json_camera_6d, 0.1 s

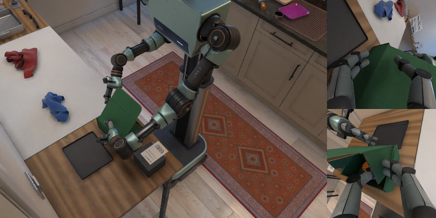R -270 -22 1448, -16 99 1, -85 -15 51, 2, tips 0 -10 146, 12 9 147, -12 9 147. L -288 102 1380, -50 -30 81, 16 -96 -25, 56, tips 0 37 145, 12 -36 147, -12 -36 147. Base. Camera 1281, 5 -60 -80
{"right": {"position": [-0.270, -0.022, 1.448], "rotation": [-0.503, -0.071, -0.861, -0.849, -0.147, 0.508], "gripper": 0.002, "thumb": [0.000, -0.010, 0.146], "index": [0.012, 0.009, 0.147], "middle": [-0.012, 0.009, 0.147]}, "left": {"position": [-0.288, 0.102, 1.380], "rotation": [-0.851, -0.004, -0.525, 0.159, -0.955, -0.250], "gripper": 0.056, "thumb": [0.000, 0.037, 0.145], "index": [0.012, -0.036, 0.147], "middle": [-0.012, -0.036, 0.147]}, "base": [0.000, 0.000, 0.000]}

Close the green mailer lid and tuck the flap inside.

{"right": {"position": [-0.270, -0.020, 1.449], "rotation": [-0.505, -0.067, -0.860, -0.849, -0.141, 0.510], "gripper": 0.000, "thumb": [0.000, -0.003, 0.143], "index": [0.012, 0.006, 0.146], "middle": [-0.012, 0.000, 0.144]}, "left": {"position": [-0.288, 0.103, 1.379], "rotation": [-0.852, -0.004, -0.524, 0.157, -0.956, -0.248], "gripper": 0.056, "thumb": [0.000, 0.037, 0.146], "index": [0.012, -0.036, 0.147], "middle": [-0.012, -0.036, 0.147]}, "base": [0.000, 0.000, 0.000]}
